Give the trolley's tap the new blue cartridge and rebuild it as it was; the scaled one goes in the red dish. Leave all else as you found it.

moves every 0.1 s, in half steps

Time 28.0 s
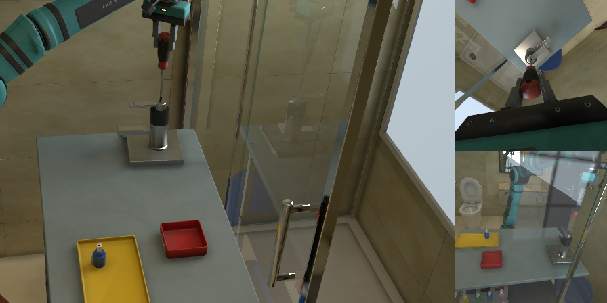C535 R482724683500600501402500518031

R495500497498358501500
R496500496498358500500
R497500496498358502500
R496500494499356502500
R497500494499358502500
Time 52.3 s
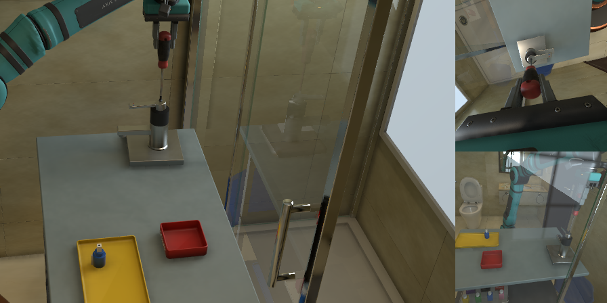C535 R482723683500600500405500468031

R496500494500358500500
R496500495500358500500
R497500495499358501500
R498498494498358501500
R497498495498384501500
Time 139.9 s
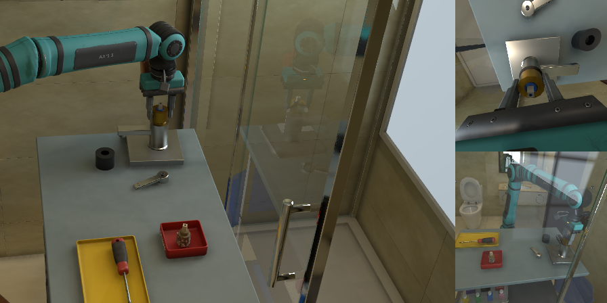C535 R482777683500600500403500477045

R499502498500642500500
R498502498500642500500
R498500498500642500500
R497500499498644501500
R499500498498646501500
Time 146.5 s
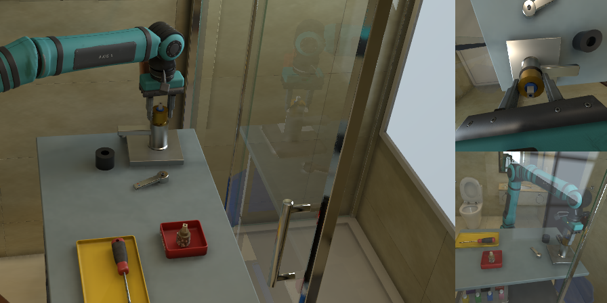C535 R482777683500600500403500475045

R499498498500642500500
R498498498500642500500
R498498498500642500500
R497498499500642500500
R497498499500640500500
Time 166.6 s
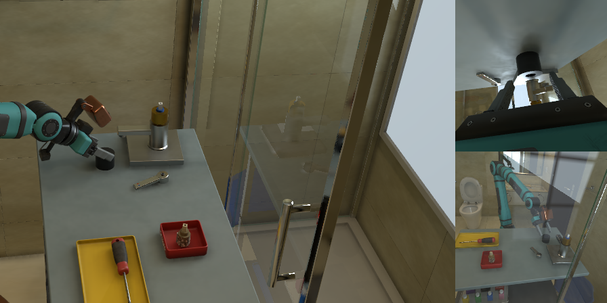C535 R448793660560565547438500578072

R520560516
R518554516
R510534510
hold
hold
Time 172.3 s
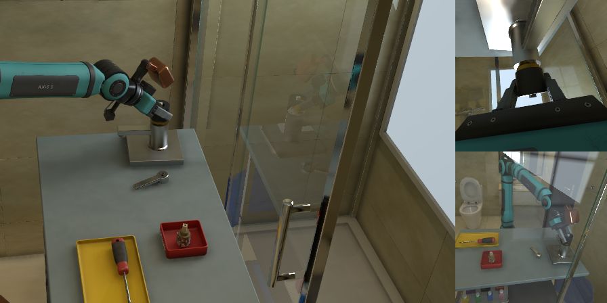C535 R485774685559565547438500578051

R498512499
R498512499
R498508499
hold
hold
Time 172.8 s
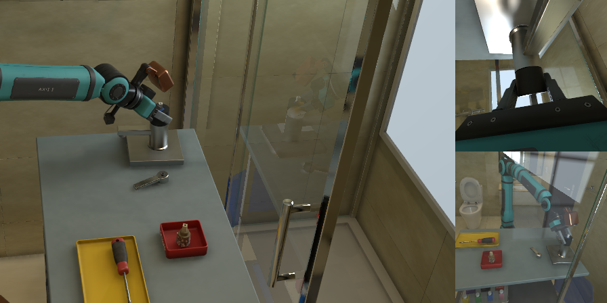C535 R485777685560565547438500578051

R498504499
R498510499
R498514499
R498518499
R498518499
hold
R498512499
R498504499
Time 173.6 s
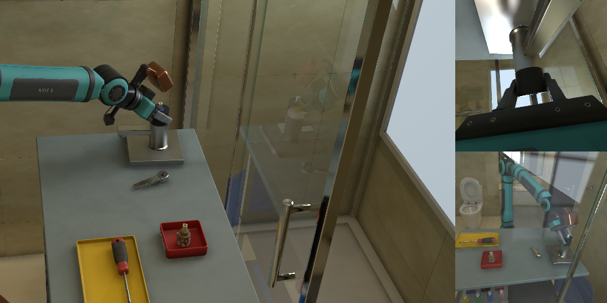C535 R485777685560564548438500578051

R498500499
R498496499
R498494499
hold
hold
R498494499500500500521
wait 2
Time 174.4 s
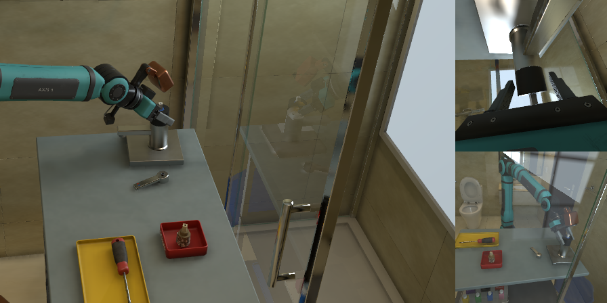C535 R485777685560565547438500578072

hold
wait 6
R491474493
R484448488
R476418479
R472408468
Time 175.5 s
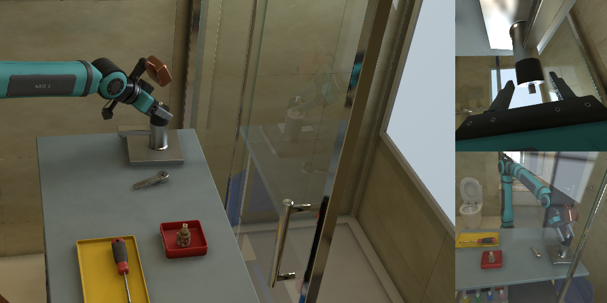C535 R483771683560565547438500578072

R476444440501502498500
R483494412502506497500
R490546393504508495500
R496576388504510495470
R496592392504510495500
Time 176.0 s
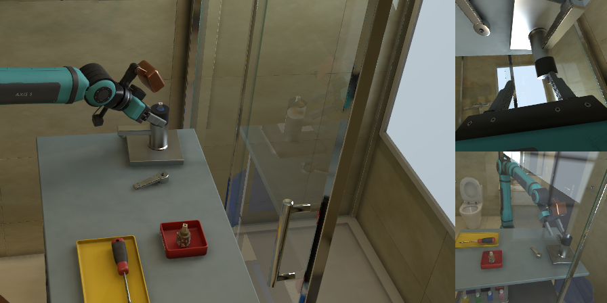C535 R480770667562563546441500580061

R496602398501510496500
R497604404501508496500
R497604410501508496500
R497588426502506497500
R497568443
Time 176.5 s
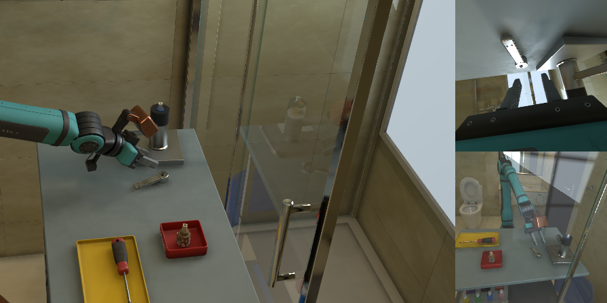C535 R480791648567560544445500584042

R499540466
R499518483500502500500
hold
hold
R498498499
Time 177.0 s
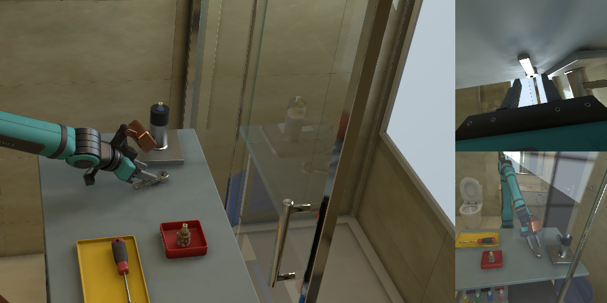C535 R480796644568560543446500584042

hold
hold
hold
R499498502
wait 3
R503512502
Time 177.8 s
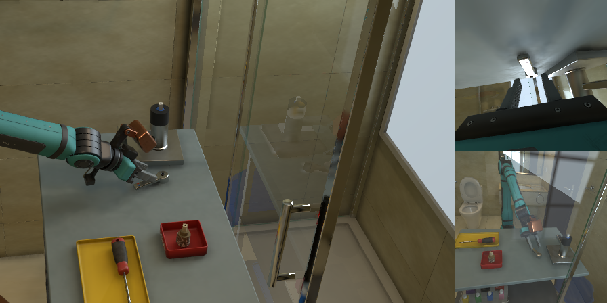C535 R480797644568560543446500584042

R507526504
R510534506
R510532506498502499500
R505520503
R502510501
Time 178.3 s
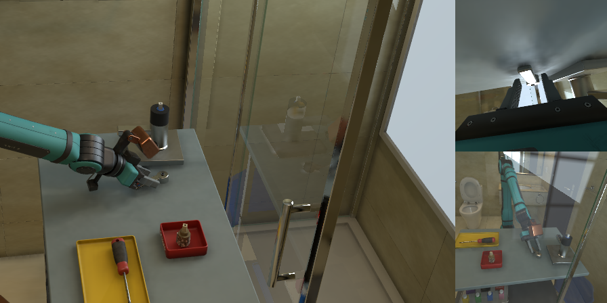C535 R482802645568560542447500585042

R498502499500500500500
R498498499
hold
hold
R498498499500500500460
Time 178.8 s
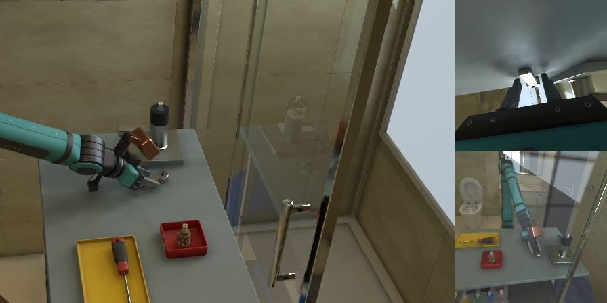C535 R482803645568560542447500585042

R498498499500500500460
R498498499500500500473
hold
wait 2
R498472499
R499446502
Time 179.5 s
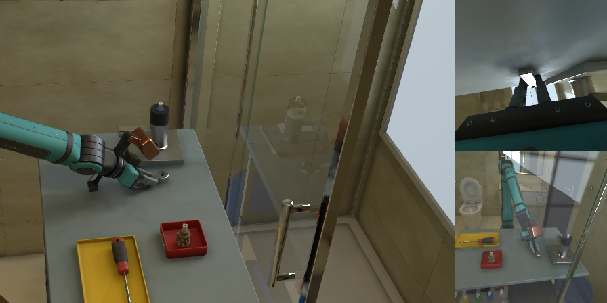C535 R482802645568560542447500585019

R496414510500502500500
R494398520499506502500
R490392534498510503500
R490390548498514503500
R488388560498518503500
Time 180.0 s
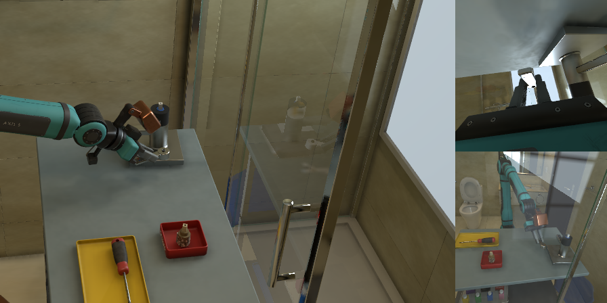C535 R481783650568562539451500587019

R487386571497522505500
R483388582497526505500
R481396593496528507500
R478412602499532508500
R478438608499532508500
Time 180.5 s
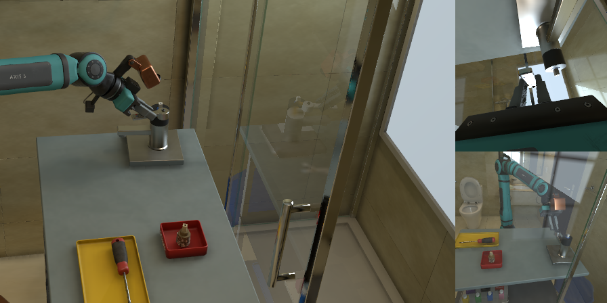C535 R478762667571566524467500594019

R480466601499530508500
R484498575498522506500
R489516543499514504500
R494516517
R495508503
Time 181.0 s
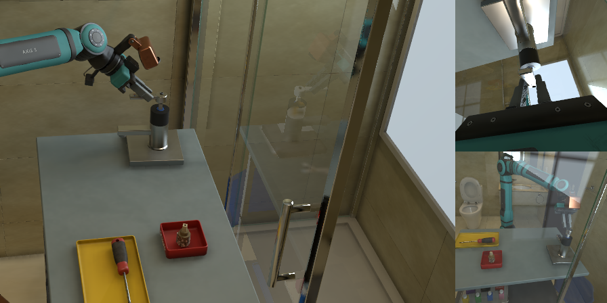C535 R475761682571569513482500598019

hold
hold
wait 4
R499496496
hold
hold
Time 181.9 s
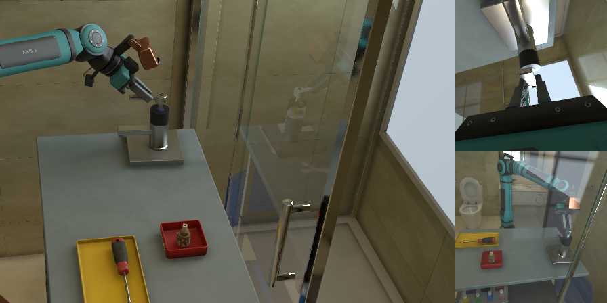C535 R475761682571569513482500598019

hold
hold
R498500498
R498502498
R498506498500502500500
R498506498
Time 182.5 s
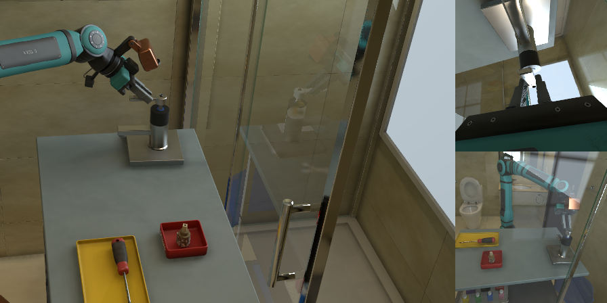C535 R475762681571570513482500598019

R496508497
R496510497
R496510497
R498510498
R498512498
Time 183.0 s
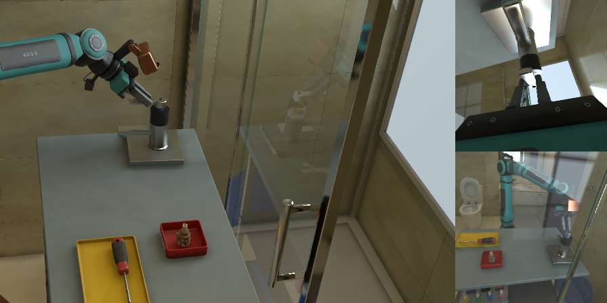C535 R475765681571569512483500598019

R498510498
R498510498
R498506498
R498504498
hold
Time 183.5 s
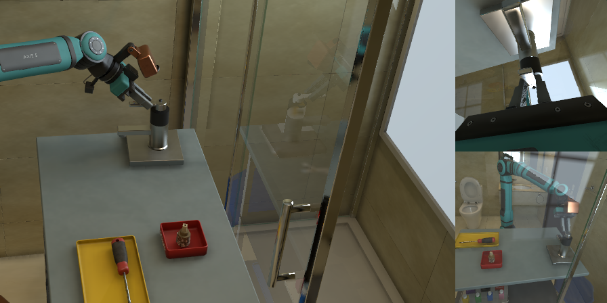C535 R475766681571569513483500599019

hold
R498496498500500500500
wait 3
R498498498500500500523
hold
hold
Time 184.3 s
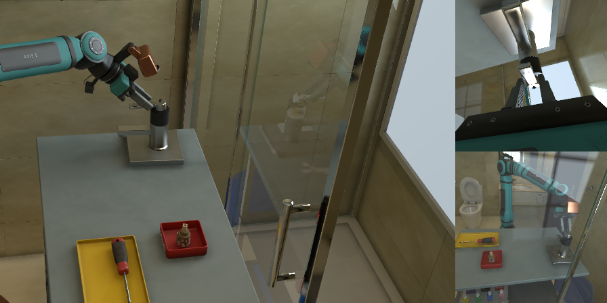C535 R475766681571569513483500598040

hold
hold
hold
R489474496
R480456486500504500500
R479452448500520500500
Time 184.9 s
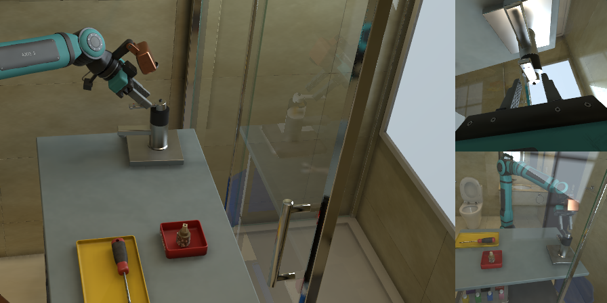C535 R474763680571569512484500599042

R482466402500538500500
R490486363500556498500
R491500345500564498505
R493512336500568498500
R494520336498568498500
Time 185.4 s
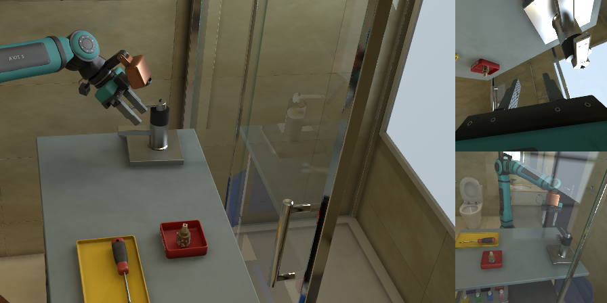C535 R472761653571569484523499597047

R490528337497568496500
R489538339497568497500
R488546342497568497500
R489552344497566499500
R488560349497566499500
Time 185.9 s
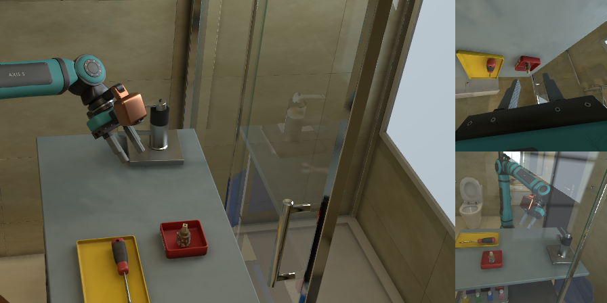C535 R470770620557568453564499577047

R487564351497564500500
R486570355497562500500
R484572359497562500500
R485574364496560499500
R485572370497558498500
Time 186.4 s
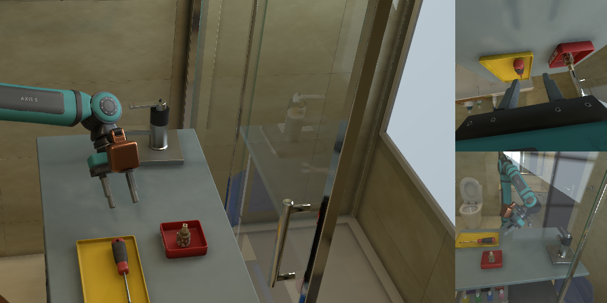C535 R468785591532567433591500542047

R487562390496548498500
R488548415498538499500
R492528449
R494514476499512502500
hold
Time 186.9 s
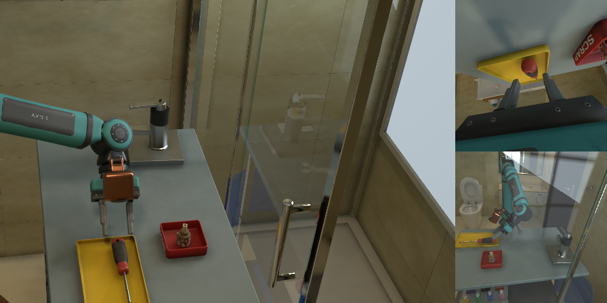C535 R466793578517566427597500522047

hold
hold
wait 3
R500500500
hold
hold
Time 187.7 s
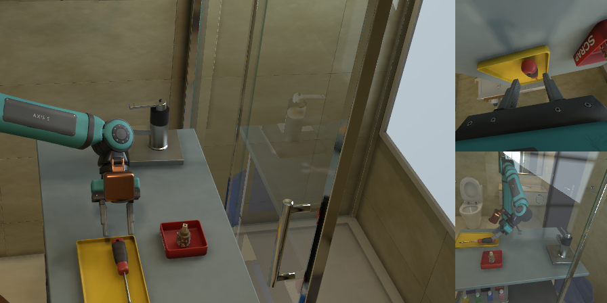C535 R467793578516566427598500522047

hold
hold
R500510490500498500500
R503522478500496500500
R505532470500494500500
R503534470500494498500
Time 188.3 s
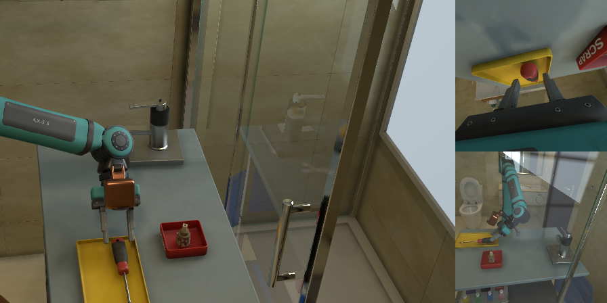C535 R467797575518566427597500524047

R502534474
R503532480
R501522488
hold
hold
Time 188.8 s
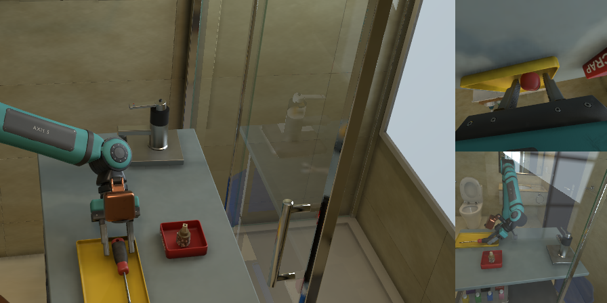C535 R468802571519566427597500525047

hold
hold
R500498500500500500497
hold
R498498499500500500497
hold
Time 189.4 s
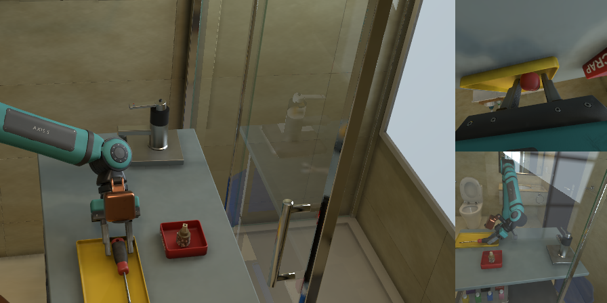C535 R468802571519566427597500525041

R498496499500500500497
hold
R498498499500500500497
hold
R498498499500500500497
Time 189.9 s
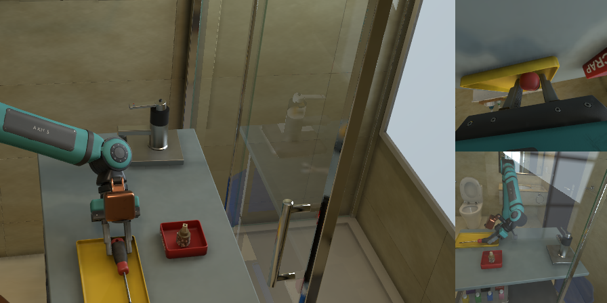C535 R468802571519566427597500525035

hold
R498498499500500500497
hold
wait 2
R497476503506500502500
R496452509515500504500
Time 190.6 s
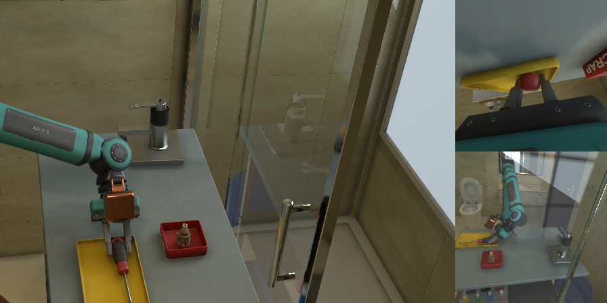C535 R468802571519566428597500526033

R491416525541500511500
R487392540566502517500
R486374546589502523500
R487366542603500527500
R493376527605498526500
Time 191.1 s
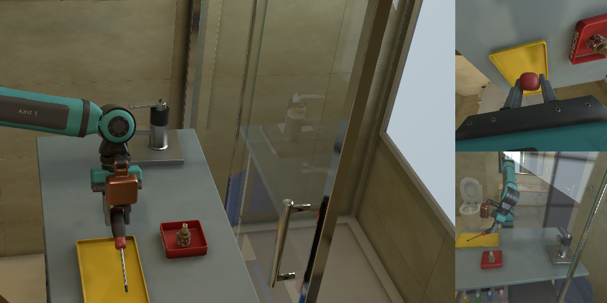C535 R466782578508593465597501524033

R497388512601498523500
R503408497597500523500
R506426483593500522500
R507442475588500521500
R507456473575500520500
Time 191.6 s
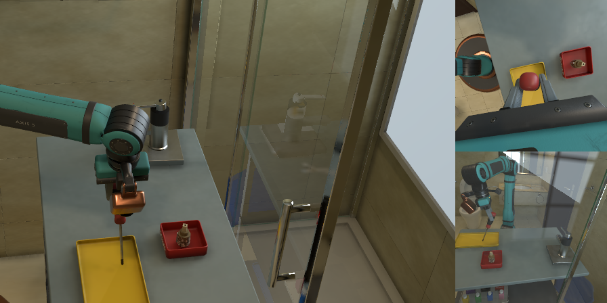C535 R466763578491594533597500525033

R504468476560500516500
R502482486537500510500
hold
hold
hold
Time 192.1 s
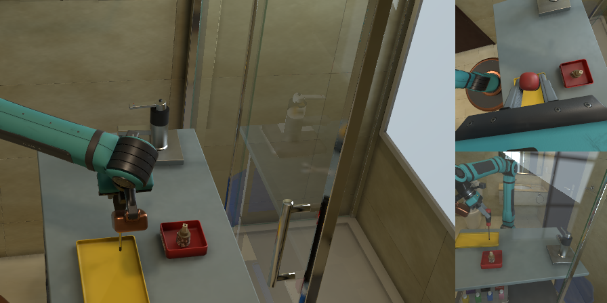C535 R467759575485581557597500525033

hold
hold
R499510496504500501500
R500520492506500502500
R500524492
R499522496
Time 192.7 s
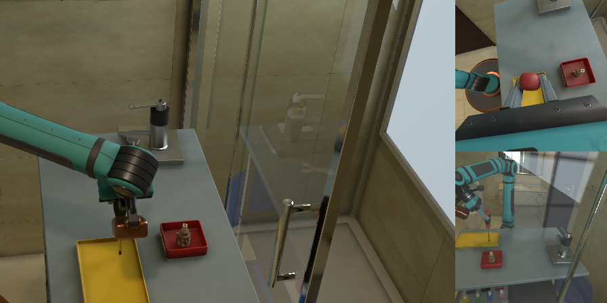C535 R467763574485580559597500525033

R498512499
hold
R500504500
hold
hold
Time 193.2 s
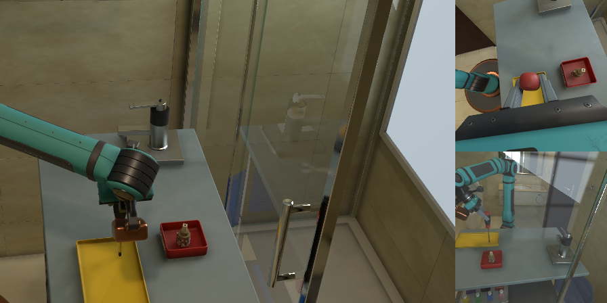C535 R467763574485579559597500525033

hold
R500504500485500496500
R501504498471500492500
R501504498456500488500
R501506496448500486500
R502506494442500485500
